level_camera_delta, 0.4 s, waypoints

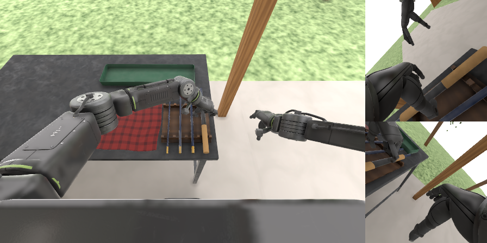R 295 552 303, 0 100 0, -1 0 100, 81, tips 13 -10 103, 18 89 104, 3 90 105, -11 90 102, -24 88 86. L 98 590 380, 0 100 0, -100 0 0, 35, tips 13 -6 97, 13 -70 94, 5 -37 62, -9 -33 56, -18 -33 50. Base. Head 0 59. Camera 663, 0 86 51, 100 0 0

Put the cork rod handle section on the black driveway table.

R500500500t500500500i500500500m500500500r500500500l500500500 L501521499500500500492t499493495i500507496m500500499r501500499l500500499 B500500500
